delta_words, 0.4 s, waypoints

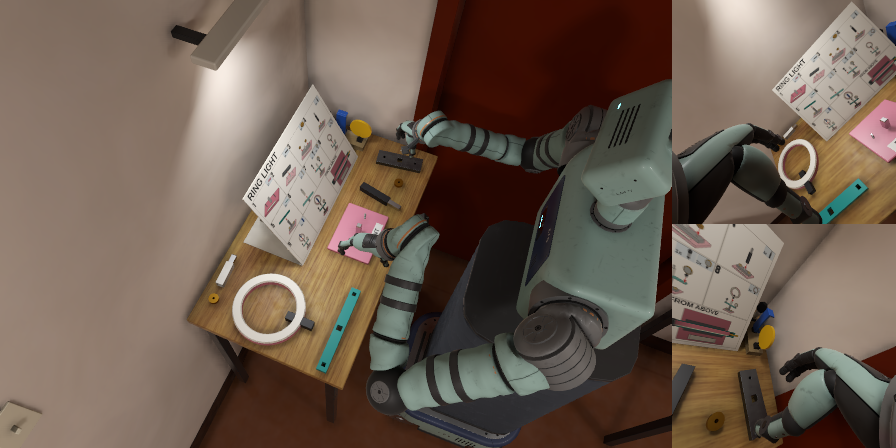R 210 1191 931, 0 100 0, -35 0 94, 61, tips 13 3 104, 20 76 105, 5 76 105. L 73 1058 514, 0 100 0, 93 0 -36, 81, tips 13 10 103, 20 -89 104, 5 -89 105. Base. Camera 1364, 1 87 49, 100 -1 0

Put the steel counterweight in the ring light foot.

R down 91 away 55 cw 28 open 1t500500501i500500500m500500500 L right 0i500500500m500500500
